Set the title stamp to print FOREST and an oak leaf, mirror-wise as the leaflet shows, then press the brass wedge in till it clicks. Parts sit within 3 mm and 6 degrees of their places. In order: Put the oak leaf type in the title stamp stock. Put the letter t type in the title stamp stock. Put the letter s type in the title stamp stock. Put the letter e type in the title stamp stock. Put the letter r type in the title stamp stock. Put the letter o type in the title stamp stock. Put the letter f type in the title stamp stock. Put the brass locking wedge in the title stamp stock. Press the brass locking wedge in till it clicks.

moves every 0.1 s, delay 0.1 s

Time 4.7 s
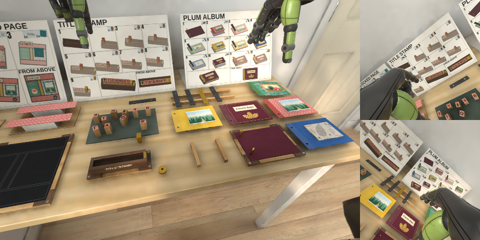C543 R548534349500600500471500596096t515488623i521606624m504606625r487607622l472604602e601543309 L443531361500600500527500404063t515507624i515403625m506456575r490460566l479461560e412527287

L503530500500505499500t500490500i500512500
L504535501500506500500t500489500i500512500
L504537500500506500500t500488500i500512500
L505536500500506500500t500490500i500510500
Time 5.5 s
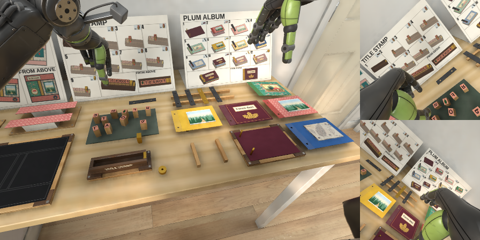C543 R548534348500600500471500596096t515488623i521606624m504606625r487607622l472604602e601543309 L447560362500600500511500401022t515480625i515430625m506456575r490460566l479461560e403546287

L505537501500506500500t500496499i500503499m500500499r500499500l501500500
L504536500500506500500t501487498i501510498m500500498r500499498l500500498
L503531500500505500500t499502501i498492502m500500501r500500501l500500501
L503525500500504499500i499493502
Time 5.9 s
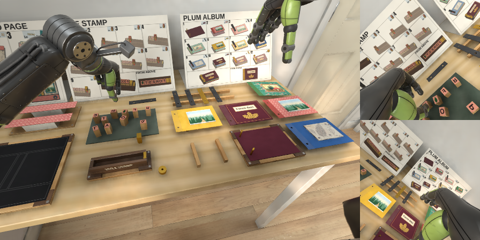C543 R548534348500600500471500596096t515488623i521606624m504606625r487607622l472604602e602543309 L449576363500600500502500400010t516472623i516438624m506456573r490459565l479461559e401556286

L502517499501503499500
L501511499501502500500
L500505499
hold
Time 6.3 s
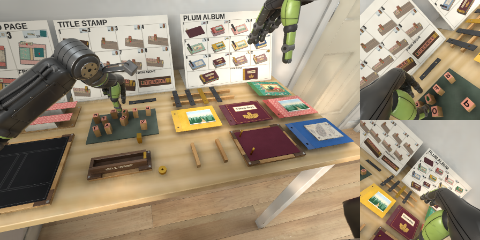C543 R548534348500600500471500596096t515488623i521606624m504606625r487607622l472604602e602543309 L450585363500600500497500400016t515475624i515432626m506456574r490460566l479461560e400562285

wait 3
L499498498
L499497498
hold
hold
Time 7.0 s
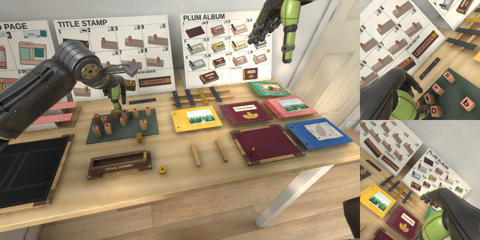C543 R548534349500600500471500596096t515488623i521606624m504606625r487607622l472604602e602543309 L450585363500600500497500400016t515475624i515432626m506456574r490460566l479461560e400562285

hold
L499500500
L498501501500501500500
L498502503
L498503503
L499503503
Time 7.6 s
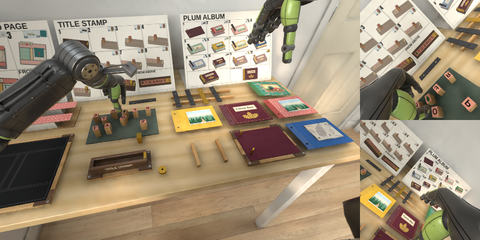C543 R548534349500600500471500596096t515488623i521606624m504606625r487607622l472604602e602543309 L450585364500600500496500400016t515475624i515432626m506456574r490460566l479461560e400562285

L499504502
L499504501
L499504500500501500500
L499504500
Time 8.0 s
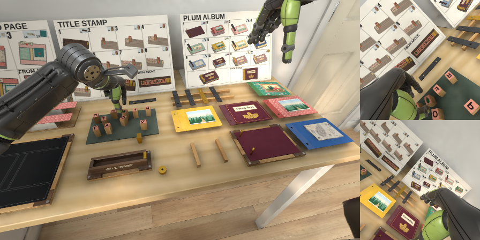C543 R548534348500600500471500596096t515488623i521606624m504606625r487607622l472604602e602543309 L449588365500600500496500400016t515475624i515432626m506456574r490460566l479461560e401563285

L499505499
L499505499
L499505499
L499505499
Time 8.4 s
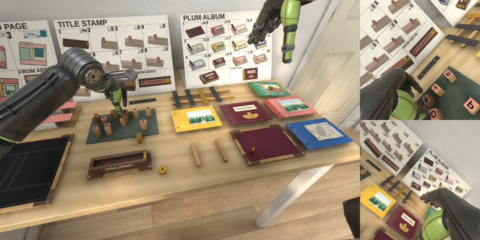C543 R548534348500600500471500596096t515488623i521606624m504606625r487607622l472604602e602543309 L449590366500600500495500400016t515475624i515432626m506456574r490460566l479461560e401564285

L499499499
hold
L500499499
hold
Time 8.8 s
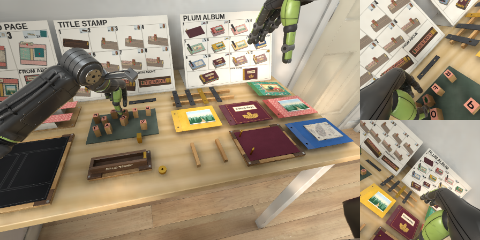C543 R548534349500600500471500596096t515488623i521606624m504606625r487607622l472604602e601543309 L449590366500600500495500400016t515475624i515432626m506456574r490460566l479461560e401564285

hold
hold
L499497499t501497500i500503500
L499496499t500496499i500505499
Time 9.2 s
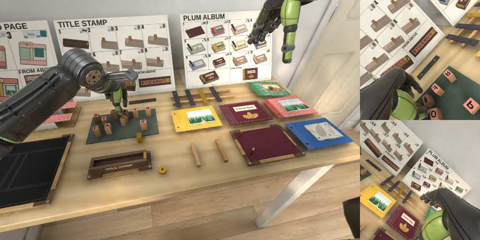C543 R548534348500600500471500596096t515488623i521606624m504606625r487607622l472604602e602543309 L449590366500600500495500400016t515475624i515432626m506456574r490460566l479461560e401564285

L500494499t501490498i501511497m500500498r500500498l500500498
L500493499500499500500t500497499i500504499m499500500r499500500l501500500
L500494499500495500500t501494499i501506499m500500498r500500498l500500498
L499495499500491500500t499505501i499495501m500500501r500500501l500500501
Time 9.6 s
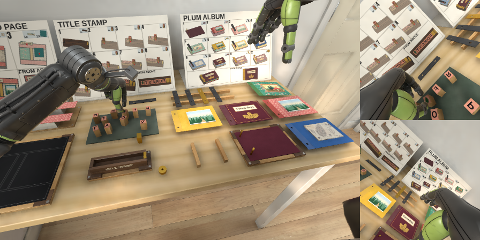C543 R548534348500600500471500596096t515488623i521606624m504606625r487607622l472604602e602543309 L449588366500600500496500400005t516468623i516440624m506456573r490460565l479461559e401564285

L500497498500484500500t499504501i499495501
L500499498500478500500
L500499498500471500500t500501501
L500499499500466500500
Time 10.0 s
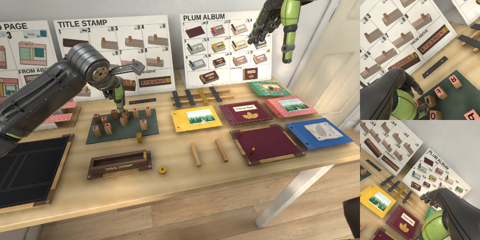C543 R548534348500600500471500596096t515488623i521606624m504606625r487607622l472604602e602543309 L450587365500600499518499402011t515472624i515436625m506456574r490460566l478461559e404562287

L501499499500464500500e525492513
L501499498500464501500e524482512
L500498498500464501500e525473512
Re500501500 L500498498500464501500e528472511
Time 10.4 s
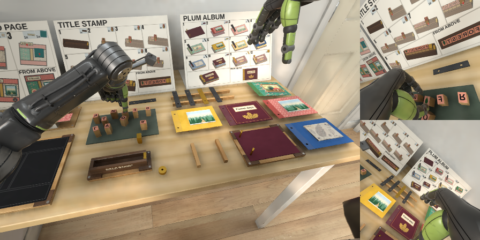C543 R548534348500600500471500596096t515488623i521606624m504606625r487607622l472604602e602543309 L450588365501600500564499424011t515472625i515435625m506456574r490460566l478461559e413559292

L500498499500464500500e533473510
L500499499500465500500e535477508
L500498499501469500500e533483506
L500498499501475501500
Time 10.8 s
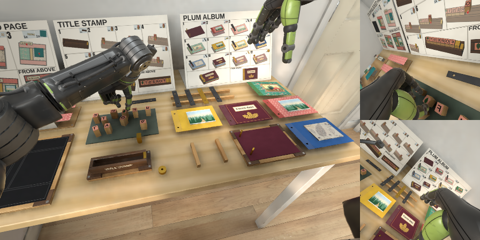C543 R548534348500600500471500596096t515488623i521606624m504606625r487607622l472604602e601543309 L450588365501600500594499467011t515472625i515435625m506456574r490460566l478461559e426547296

L499498499500483500500
L499499498500489500500
L499499498500494500500
hold
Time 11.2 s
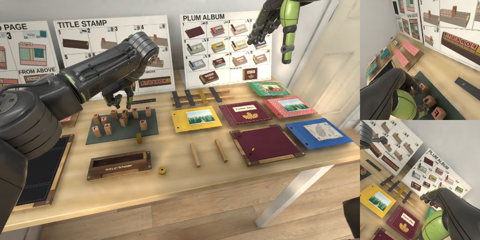C543 R548534348500600500471500596096t515488623i521606624m504606625r487607622l472604602e601543309 L450588365500600500600500494011t515472625i515435625m506456574r490460566l478461559e435546298

hold
hold
L499501498
L499504497500501500500e498500500
L498505498e499500500
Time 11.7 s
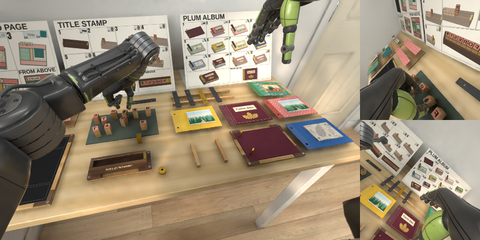C543 R548534348500600500471500596096t515488623i521606624m504606625r487607622l472604602e601543309 L450588365500600500600500496011t515472625i515435625m506456574r490460566l478461559e436546298

L498504498
L499504498
L499505498
L499505499
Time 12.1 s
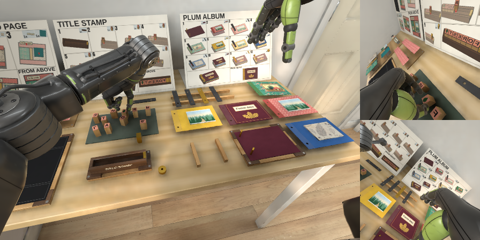C543 R548533348500600500471500596096t515488623i521606624m504606625r487607622l472604602e601543309 L450590365500600500600500496011t515472625i515435625m506456574r490460566l478461559e435546298

L499505499
L500504499
L500504498
L499504498
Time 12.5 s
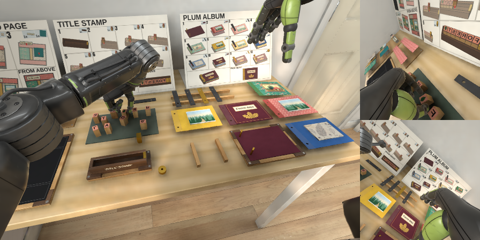C543 R548533348500600500471500596096t515488623i521606624m504606625r487607622l472604602e601543309 L450592365500600500600500496011t515472625i515435625m506456574r490460566l478461559e435547298

L499503499
hold
hold
hold
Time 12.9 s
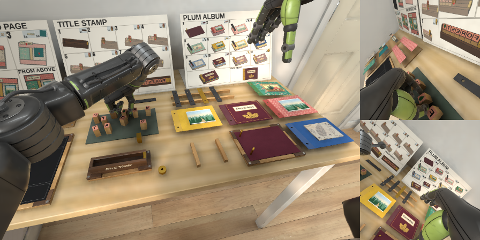C543 R548533348500600500471500596096t515488623i521606624m504606625r487607622l472604602e601543309 L450594365500600500600500496011t515472625i515435625m506456574r490460566l478461559e435548298

Lt500494500i500504500
hold
Lt500494500i500504500
Lt500495500i500504500
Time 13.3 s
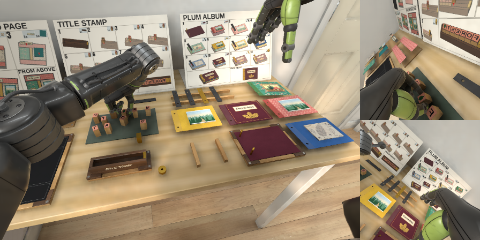C543 R548533348500600500471500596096t515488623i521606624m504606625r487607622l472604602e601543309 L450594365500600500600500496006t515468625i515438625m506456574r490460566l478461559e435548298

Lt501495499i501504499
Lt501489496i502510496m500500497r500500497l501500498
Lt502483494i503516494
Lm500500497r500500497l501500497
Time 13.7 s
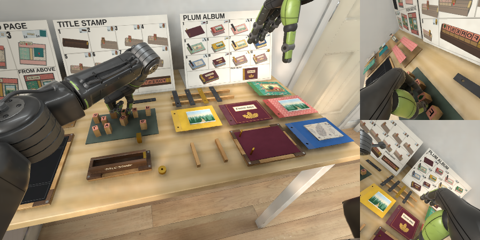C543 R548533348500600500471500596096t515488623i521606624m504606625r487607622l472604602e601543309 L450594365500600500600500496003t515465625i516439625m506456572r490460564l479461558e435548298

L499498498t501483494i502516495m500500497r500500497
L499495498m500500497r500500497l501500498
L499490499t502483494m500500497r500500497l500500498
L499485499
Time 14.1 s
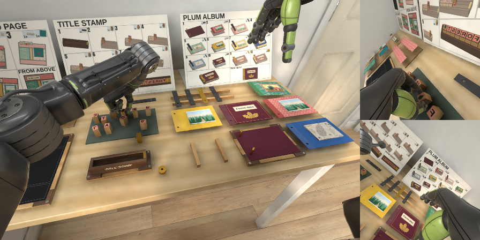C543 R548533348500600500471500596096t515488623i521606624m504606625r487607622l472604602e601543309 L450593365500600500600500496002t515465624i515440625m506456569r490460561l479461556e435548298

L500482499500501500500i503516494m500500497r500500497l500500498
L500481498500505500500
L499482498500511500500t502484494m500500497r500499498l500499498e490483497
L498484495500517500500e479477493
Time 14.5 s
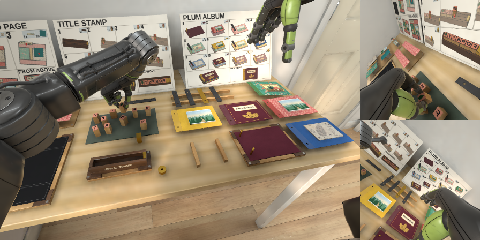C543 R548533348500600500471500596096t515488623i521606624m504606625r487607622l472604602e601543309 L450586364500600500600500490002t515465624i516440625m506456566r491460558l479461553e434545297

L498486491500523500500m500499498r499499499l500499499e470477490
L498491487500530500500e461483487
L498494483500534499500m500499498r500499499l500499499e456490484
L497496478499535499500e454494480
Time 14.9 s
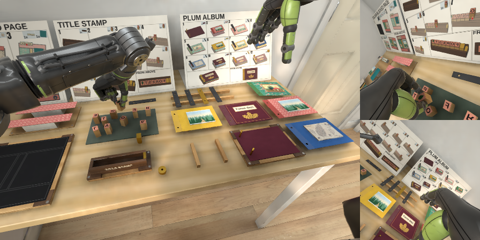C543 R548534348500600500471500596096t515488623i521606624m504606625r487607622l472604602e601543309 L449582361499600500589501454003t515465624i516440625m507455564r490459557l478459552e422536293

L497496476500536499500
L498495475500536500500t503483494r499499499
L498496474500536500500
L498496475499536499500
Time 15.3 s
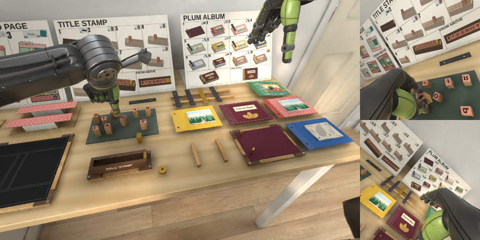C543 R548534348500600500471500596096t515488623i521606624m504606625r487607622l472604602e601543309 L449580351499600500553501415003t515465624i516440625m507455562r490458556l478459551e402534284

L498497475499536499500
L498497475500536499500
L497497475500536499500
L497498475500535499500
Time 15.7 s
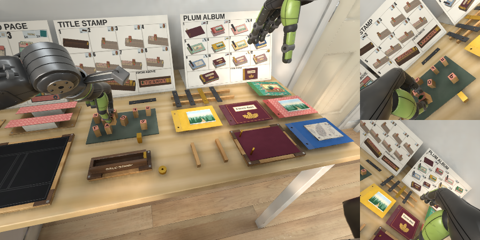C543 R548534349500600500471500596096t515488623i521606624m504606625r487607622l472604602e602543309 L448579341500600500502500400003t515465624i516440625m507455562r490458556l478459551e387538272

L497498476500536500500
L498498476500536500500
L498498476500536499500
L498499475499536499500
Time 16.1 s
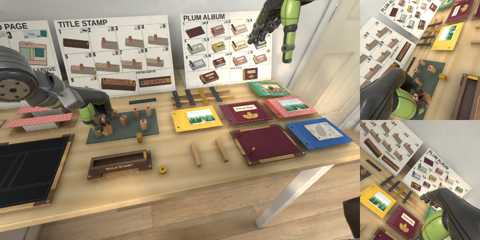C543 R548534349500600500471500596096t515488623i521606624m504606625r487607622l472604602e602543309 L447578331499600501451500413003t515465624i516440625m507455562r490458556l478459551e378543262

L498499475499536500500
L498499476500536500500
L498500477500534500500e498507497
L499500480499530500500e500506501
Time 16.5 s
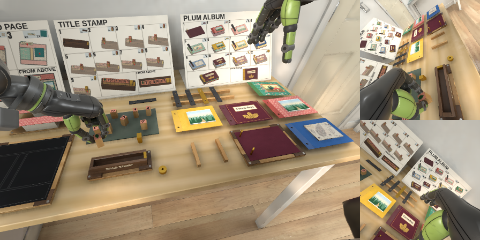C543 R548534349500600500471500596096t515488623i521606624m504606625r487607622l472604602e602543310 L446578321500600501414500449003t515465624i516440625m507455562r490458556l478459551e375549257

L499501484499524500500e502505504
L499504488499517500500e500505501
L499507492499510500500
L500508496
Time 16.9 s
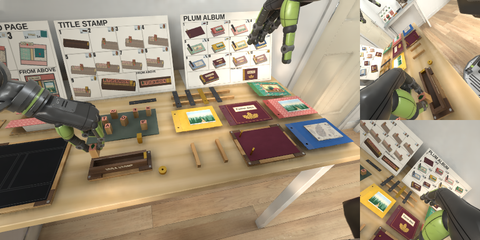C543 R548534349500600500471500596096t515488623i521606624m504606625r487607622l472604602e602543309 L446580314500600501402500479003t515465624i516440625m507455562r490458556l478459551e375551257

L500507498500501500500
hold
hold
hold
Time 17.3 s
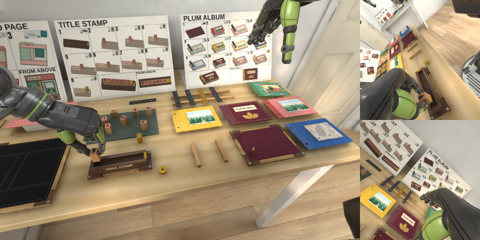C543 R548534349500600500471500596096t515488623i521606624m504606625r487607622l472604602e602543309 L446583314500600500402500481003t515465624i516440625m507455562r490458556l478459551e375553257

L499500499500500499500
L498502498501499497500
L497503498501499495500
L497504498501499496500
L498505498
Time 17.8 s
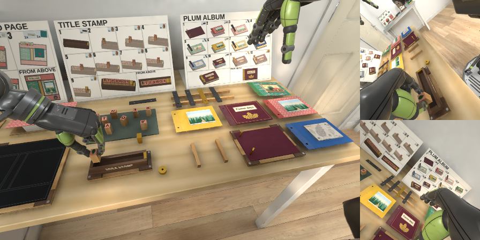C543 R548534349500600500471500596096t515488623i521606624m504606625r487607622l472604602e602543309 L446584314504600501402504480003t515465624i516440625m507455562r490458556l478459551e373554255

L499505498
L499505499
L499505499
L499505499
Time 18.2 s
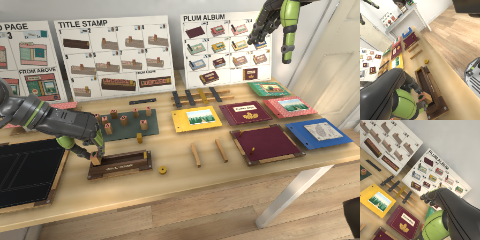C543 R548534349500600500471500596096t515488623i521606624m504606625r487607622l472604602e602543309 L445586314505600502402506480003t515465624i516440625m507455562r490458556l478459551e373556254

L500505499
L500505499
L499504499
L498503498
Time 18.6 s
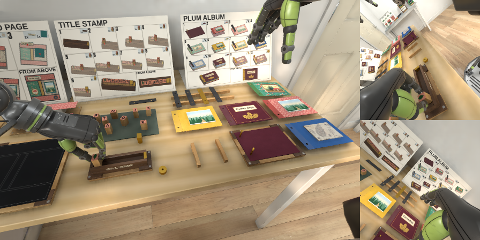C543 R548534349500600500471500596096t515488623i521606624m504606625r487607622l472604602e602543309 L445589314505600502402506479003t516465624i516440625m507455562r490458556l478459551e373557254

L498502498
L498501499
hold
hold
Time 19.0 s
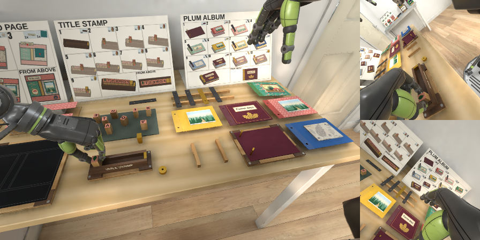C543 R548534349500600500471500596096t515488623i521606624m504606625r487607622l472604602e602543309 L444590314505600502402506479003t515465624i516440625m507455562r490458556l478459551e373558253

Lt503487496i502513496
Lt501495499i500505499
Lt500501500i500499500
Lt500503500i500497500
